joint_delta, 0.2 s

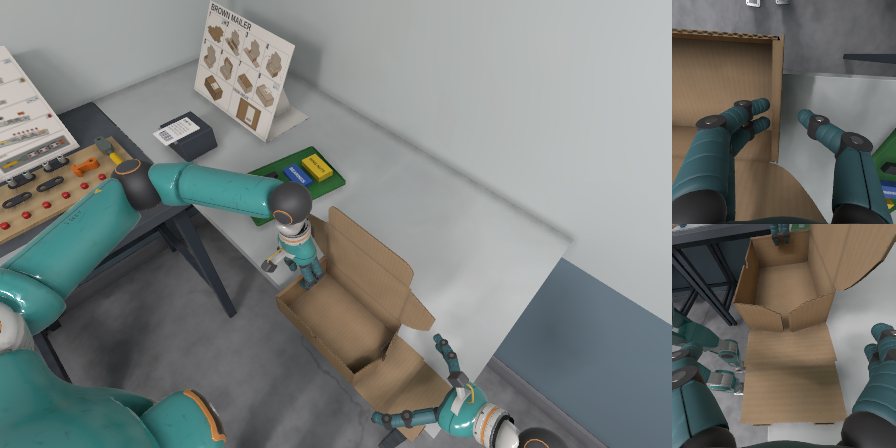R joints 45 60 -30 93 121 -70 25, 467 -165 69, -2 85 -52, 100 -2 -7, 126, tips 0 -94 132, 12 94 134, -12 94 134. L joints 82 50 -59 99 85 -97 -26, 472 134 72, 0 -1 -100, 1 100 -1, 30, tips 0 24 145, 12 -23 147, -12 -23 146. Torso joints 475. Base. Camera 240 -182 759, 44 41 -80, 70 -72 2

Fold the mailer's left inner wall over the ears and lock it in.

R499500500499500500499499t500500501i500499500m500500500 L509499505498508491502500t500500501i500500500m500500500 B500500500
